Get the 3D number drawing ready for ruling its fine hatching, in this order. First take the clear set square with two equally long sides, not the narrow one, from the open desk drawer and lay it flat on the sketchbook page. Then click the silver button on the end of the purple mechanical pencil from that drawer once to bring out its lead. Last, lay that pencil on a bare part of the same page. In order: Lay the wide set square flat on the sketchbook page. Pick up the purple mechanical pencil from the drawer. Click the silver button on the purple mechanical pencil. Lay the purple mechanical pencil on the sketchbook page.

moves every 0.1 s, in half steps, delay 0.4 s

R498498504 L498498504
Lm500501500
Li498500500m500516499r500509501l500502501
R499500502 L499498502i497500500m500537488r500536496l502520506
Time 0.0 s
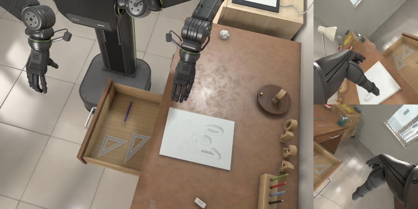C564 R415684358500600500473500404081t513490603i518589604m503590605r489590602l476588586e361625426 L523687353500600500527500596081t513510603i518411604m503410605r489410602l476412586e559651444

Li496500500m501546468r502553473l505545497
Li497500500m502534464r502542457l506551473
Lm501514475r502518463l503530461
Ll502509470
Lm500501494l500500489
Lr500500496l500500496
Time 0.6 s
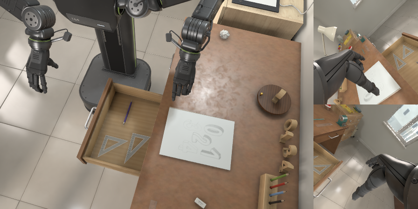C564 R415684358500600500473500404081t513490603i518589604m503590605r489590602l476588586e361625426 L523687353500600500527500596064t513510603i514411604m504456583r490459586l480448588e559651444

L495512502t500494501i500505501
L487532500t500491500i500511498
L477560497t500489495i500513493
L467586494t500487488i500513487
L459608492t500489488i500510490
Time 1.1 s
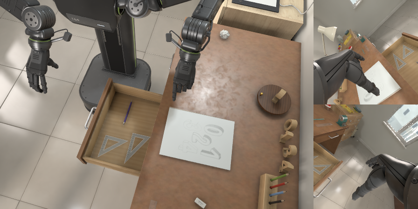C564 R415684358500600500473500404081t513490603i518589604m503590605r489590602l476588586e361625426 L523687353500600500527500596060t513510603i513411604m505464563r491467557l482468551e559651444

L454622492t500489491i500510494
L452628493t501489496i501510498
L452630493t501491499i501505500
L448628491t501497500i501504500
L445628490i500502500
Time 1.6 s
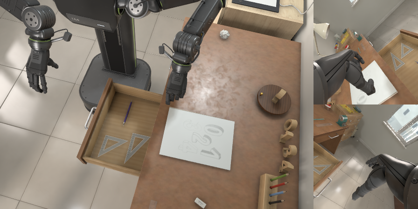C564 R415684358500600500473500404081t513490603i518589604m503590605r489590602l476588586e361625426 L517703352500600501526499596031t513491593i513432592m505464563r491467556l482468551e559652441

L437624488
L430620487t500498500
L421614484t499498499i500503499m500500499l501500499
L412608480t500494498i501507498m500500498r500500498l501500498
L404600478t500499500i500499500m500499500r500499500l501500500
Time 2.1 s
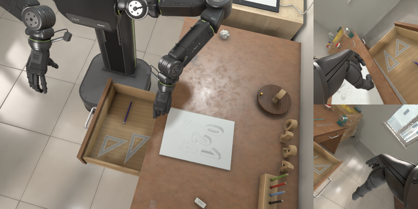C564 R415684358500600500473500404081t513490603i518589604m503590605r489590602l476588586e361625426 L507731349500600501527499596018t514482591i514441592m505464563r491467556l482468551e561663427

L396592476r500500501
L389582475m500500501r500500501l500500501
L383576474
L385570475e404610451
L387564476e402592454
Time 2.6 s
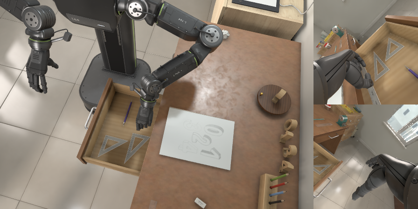C564 R415684358500600500473500404081t513490603i518589604m503590605r489590602l476588586e361625426 L489755345500600501527499596013t514479590i514443591m505463562r492466555l482468550e557694412

L403554479
L423542483
L449526490
L473514495
L489504499
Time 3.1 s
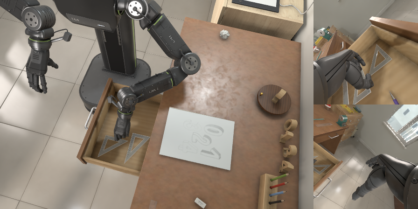C564 R415684358500600500473500404081t513490603i518589604m503590605r489590602l476588586e361625426 L465771339500600501527499596015t514480591i514441591m505464562r492467556l482468550e539721401

hold
hold
hold
hold
hold
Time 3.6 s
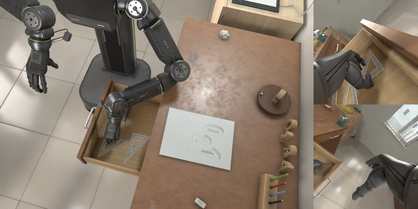C564 R415684358500600500473500404081t513490603i518589604m503590605r489590602l476588586e361625426 L457776338500600500527500596015t514480591i514441591m505464562r492467556l482468550e529729398

L499496502
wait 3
L501512503
L502524501
L501536503
L499538502
L499538502498500499500
L499532502
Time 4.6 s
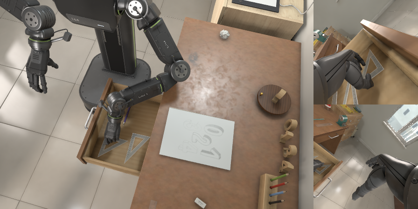C564 R415684358500600500473500404081t513490603i518589604m503590605r489590602l476588586e361625426 L457776337500600500527500596015t514480591i514441591m505464562r492467556l482468550e529729398

L499522502
hold
hold
Lt500497500i500502501
Lt500495500i500504501
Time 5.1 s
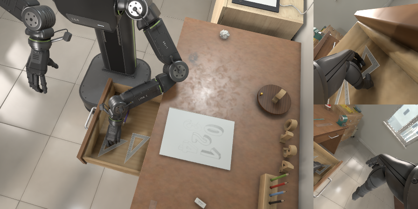C564 R415684358500600500473500404081t513490603i518589604m503590605r489590602l476588586e361625426 L457784337500600500527500596015t514480591i514441591m505464562r492467556l482468550e528732399

Lt501495500
Li501504500
Li500504500
Lt500499500i500504500
Lt500498500i500504501
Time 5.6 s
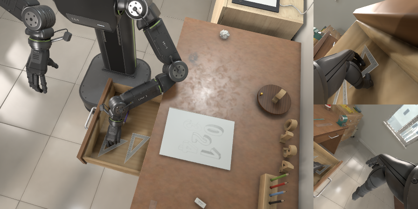C564 R415684358500600500473500404081t513490603i518589604m503590605r489590602l476588586e361625426 L457785337500600499527501596012t514478590i514442591m505464562r492467556l482468550e527732400

L501502503500500500500i500504501
Lt500497501i500504501
Lt500501500i500500501
Lt500498499i500502499m500500499r500500499l500500499
Lt501496497i501505497m500500497r500500497l501500498
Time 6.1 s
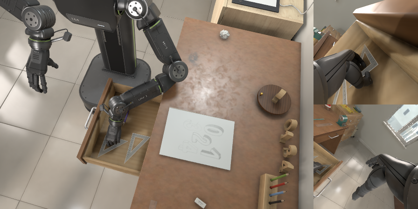C564 R415684358500600500473500404081t513490603i518589604m503590605r489590602l476588586e361625426 L457785337500600499527501596006t514474590i515448591m505464562r492467556l482468550e527732400

L501502503t501495497i501506497
L501494503m500500497r500500497l501500498
L501486503t500494498i501506498m500500497l501500498
L501478503r500500498l500500498
L499474502t500493498m500500497r500500498l500500498
L499474502
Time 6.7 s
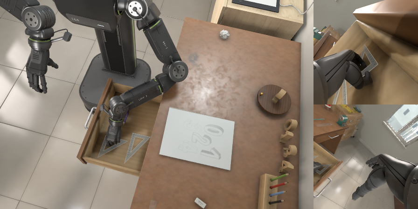C564 R415684358500600500473500404081t513490603i518589604m503590605r489590602l476588586e361625426 L457785337500600499527501596005t515474590i515449591m505464559r492467553l483468548e527732400

L499474502i501507497m500500498r500500498l500500498
hold
L499488502t501493497m500499498r500499498l500499499
hold
hold
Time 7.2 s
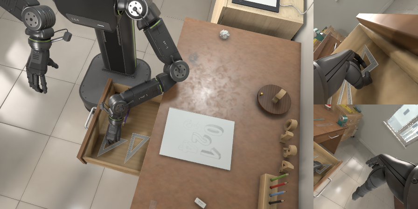C564 R415684358500600500473500404081t513490603i518589604m503590605r489590602l476588586e361625426 L457781337500600499527501596005t514474591i515449592m505464555r492467550l482467545e528731399

L499498502
Lm500499499r500499499l500499499
L501488503
L504466502
L508436502e516472486
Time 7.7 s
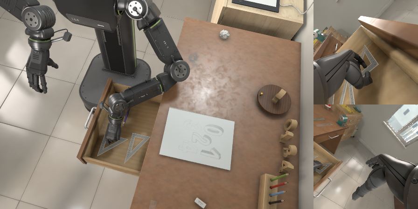C564 R415684358500600500473500404081t513490603i518589604m503590605r489590602l476588586e361625426 L457779337500600499527501596005t515474591i515450592m505463553r492466548l482467544e529730399

L513406502
L519386503r499499499l500499500
L528372503e536434478
L544372502e550408481
L567382505e567392496
L594404505e579394525
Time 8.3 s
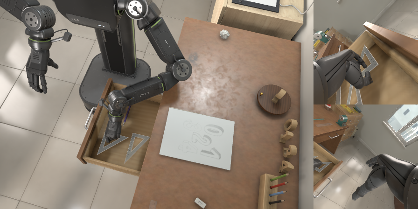C564 R415684358500600500473500404081t513490603i518589604m503590605r489590602l476588586e361625426 L458770337500600499527501596006t515474591i515450592m505462552r492465547l482466543e531726397

L615430507
L629456507
L636478507
L639490506
L640496507
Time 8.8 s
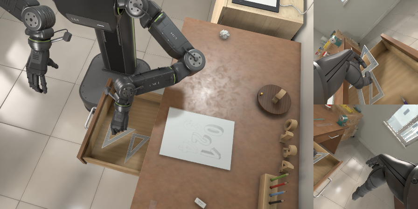C564 R415684358500600500473500404081t513490603i518589604m503590605r489590602l476588586e361625426 L469745338500600499527501596006t515474591i515450592m505462552r491464547l481465543e543708396

L640496507
L640496507
L640496507
L641498505
L640498507
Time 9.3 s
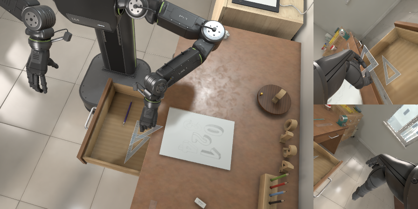C564 R415684358500600500473500404081t513490603i518589604m503590605r489590602l476588586e361625426 L498740339500600499527501596006t515474591i515450592m505462552r491464547l481465543e559687413

L639498506
L627504507
L606514505
L579528504
L556538504
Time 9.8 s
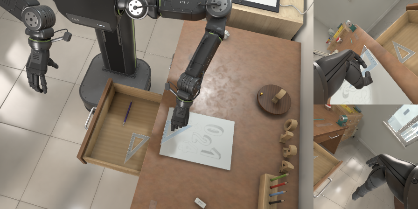C564 R415684358500600500473500404081t513490603i518589604m503590605r489590602l476588586e361625426 L528740340500600500527500596005t515474591i515450592m505462552r491464547l481465543e562668426

L538544504
L525544504
L513536505t500496498i501503498
Lt500499500i500501500
Lt500501500i500499500
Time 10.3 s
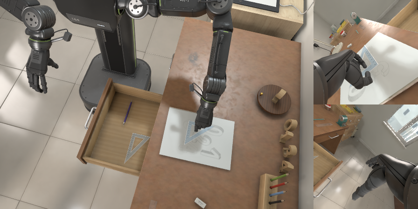C564 R415684358500600500473500404081t513490603i518589604m503590605r489590602l476588586e361625426 L550744340499600499527501596006t515474591i515450592m505462552r491464547l481465543e562668429

L499500502t500502500i500498500
Lt500503500i500497500
Lt500504500i499495500m500501504r500502502l500500502
Lt500502500m500502506r500501505l501502504
Lm500502506l500501503
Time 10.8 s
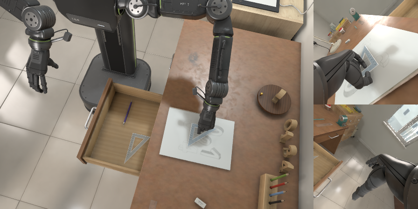C564 R415684358500600500473500404081t513490603i518589604m503590605r489590602l476588586e361625426 L554751340500600499527501596006t515474591i515450592m505462552r491464547l481465543e563671427

Lm500500505r500500502l501502504
Lm500500504r500500502
hold
Lm500500502r500500502l500500502
Lr500500502
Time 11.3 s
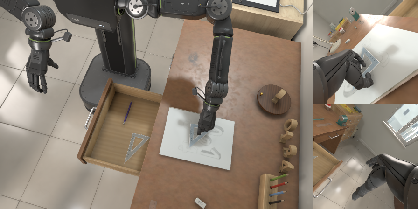C564 R415684358500600500473500404081t513490603i518589604m503590605r489590602l476588586e361625426 L554751340500600499527501596011t515478591i514444592m505464558r491466551l482466546e563671427

hold
Lr500500501
Lr500500501
hold
L498496504
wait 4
L495476502500504500500
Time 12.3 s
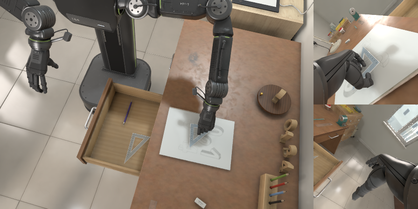C564 R415684358500600500473500404081t513490603i518589604m503590605r489590602l476588586e361625426 L553751340500600499527500596011t515478591i514444592m505464562r491466555l482467550e563671427

L487454507500508500500
L463438515500522500500
L434438527500538500500
L404454538500554500500
L382474547500564500500
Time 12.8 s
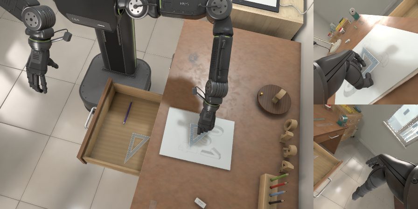C564 R415684358500600500473500404081t513490603i518589604m503590605r489590602l476588586e361625426 L553751341500600500527500596011t515478591i514444592m505464562r491466555l482467550e563671428

L370490553500568500500
L365498552502570501500
L364500554501572503500
L363498553501572503500
L364498554501572503500
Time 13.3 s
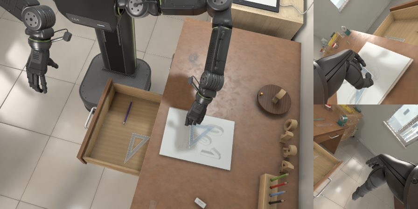C564 R415684358500600500473500404081t513490603i518589604m503590605r489590602l476588586e361625426 L539740346501600499553500585011t515478591i514444592m505464562r491466555l482467550e563667432

L364500554502572501500
L364508554502574501500
L367520553502576501500
L378544550499572502500
L392568544499562502500
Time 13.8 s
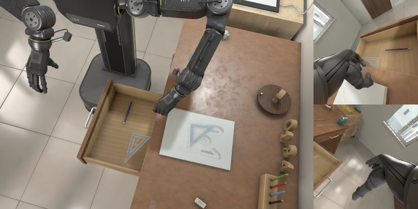C564 R415684358500600500473500404081t513490603i518589604m503590605r489590602l476588586e361625426 L511740357500600500588500548011t515478591i514444592m505464562r491466555l482467550e563671429

L412596536500548500500
L433612526500534500500
L453622521500524500500
L468618515499518502500
L480600512500514500500
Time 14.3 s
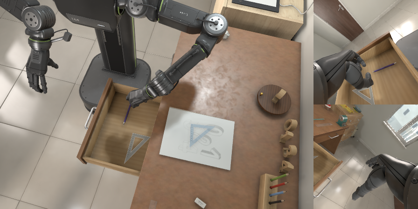C564 R415684358500600500473500404081t513490603i518589604m503590605r489590602l476588586e361625426 L484747368500600500600500497011t515478591i514444592m505464562r491466555l482467550e559686414

L487574509498512499500
L491544504
hold
hold
hold
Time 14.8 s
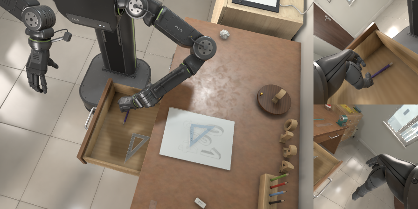C564 R415684358500600500473500404081t513490603i518589604m503590605r489590602l476588586e361625426 L474769371500600501598500478011t515478591i514444592m505464562r491466555l482467550e552703405

hold
L500510504
L500522504
L500530504
L500532504499500502500e492510494
L500530504
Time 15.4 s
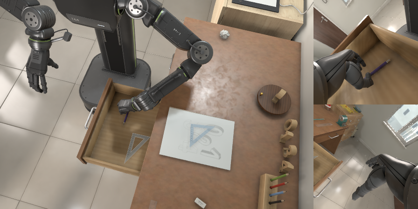C564 R415684358500600500473500404081t513490603i518589604m503590605r489590602l476588586e361625426 L473777372500600500596500474011t515478591i514444592m505464562r491466555l482467550e550706404

L500526504
L500518504500500500500
hold
hold
Lt500497500i500502500
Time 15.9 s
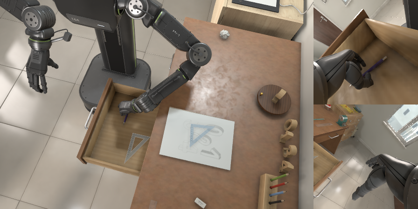C564 R415684358500600500473500404081t513490603i518589604m503590605r489590602l476588586e361625426 L473783373500600500596500474011t515478591i514444592m505464562r491466555l482467550e549708403

Lt500495500i500504501
hold
L499502502i500504501
Li500504500
Lt500499500i500504500
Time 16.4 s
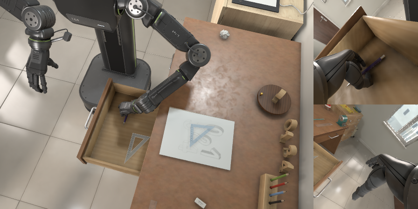C564 R415684358500600500473500404081t513490603i518589604m503590605r489590602l476588586e361625426 L473785373499600500596501474010t514476590i515445591m505464562r491466555l482467550e548709403

Lt500498500i500504501
Li500504501
Lt500497501i500504501
Lt500499501i500502501
Lt501497498i501503498m500500499r500500499l501500499
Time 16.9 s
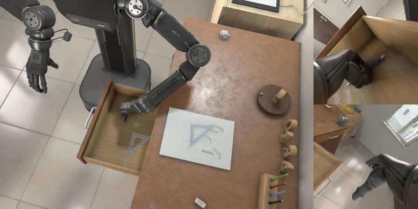C564 R415684358500600500473500404081t513490603i518589604m503590605r489590602l476588586e361625426 L473785373499600500596501474003t515472590i515451591m505464562r491466555l482467550e548709403

Lm500500498l501500498
Lt501496498i501504498r500500498
L501494503t500496499m500500498
L501486503
L499478502
L499474502
L499474502t500495498i500505498m500500499r500500499l500499499
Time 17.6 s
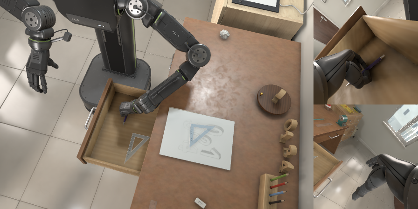C564 R415684358500600500473500404081t513490603i518589604m503590605r489590602l476588586e361625426 L473785373499600500596501474000t515471590i516453590m505464561r491466554l482467549e548709403

L499474502r500500498
Lt501494497i501506497m500499499l500500498
Lt501493497i501507496m500499499
Lt502492496i502508495m500500499r500499499l500500499
Li502509495m500500499
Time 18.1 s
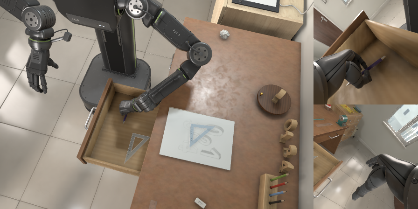C564 R415684358500600500473500404081t513490603i518589604m503590605r489590602l476588586e361625426 L473781373500600500596500474000t515470590i516454591m505464559r491466553l482467548e549707404

Lt501491496m500500499r500499499
L499498502t501490495i500510494m500500499l500500499
Rt504502501i500502499
Rt528520501i501511495m500507499r500503499 Lt502489494i500511493m500500499r500500499l500499499
Rt548546491i503519490m500518495r499510496l498503498
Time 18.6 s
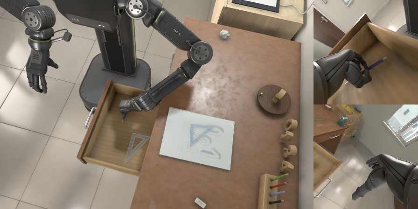C564 R415684358500600500473500404081t513490603i518589604m503590605r489590602l476588586e361625426 L473779373500600500596500474000t515470590i518454592m505463557r492465551l482466546e550706404

Rt544567474i504527480m500527490r497520490l495506496 Lt502487493i503512491m500500498r500500499
Rt512573461m500525487r497522487l492511491
Rt487555468m500520486l492512488 Lt502486492i503513490r500499499l501500499
Rr499508493l495508492
Rt489510496i501501499m501504496
